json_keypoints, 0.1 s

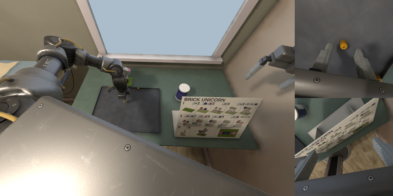R 543 -287 427, 0 0 -100, 0 -100 0, 110. L 437 342 55, 0 0 -100, 94 35 0, 44. Head 23 58. Camera 113 27 743, 48 20 -85, 39 -92 0
{"right": {"points": [543.2, -286.8, 547.3, 543.1, -221.7, 427.3, 543.1, -351.7, 427.3]}, "left": {"points": [436.4, 341.8, 174.7, 466.6, 353.2, 54.8, 406.8, 330.7, 54.6]}, "head": [0.400, 1.019]}

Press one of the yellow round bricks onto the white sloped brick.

{"right": {"points": [543.3, -286.8, 547.2, 543.2, -221.8, 427.3, 543.2, -351.8, 427.2]}, "left": {"points": [436.6, 341.9, 175.3, 466.8, 353.2, 55.4, 407.0, 330.7, 55.2]}}
